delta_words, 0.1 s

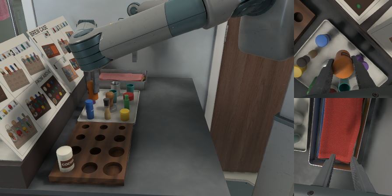R -62 428 1314, 0 100 0, 3 0 100, 39. L -235 459 981, 0 100 0, -76 0 65, 44. Base. Camera 571, 1 46 89, 100 -1 0

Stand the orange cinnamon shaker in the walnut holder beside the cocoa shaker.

R right 0 L left 1 up 43 near 26 cw 5 close 5 B500500500
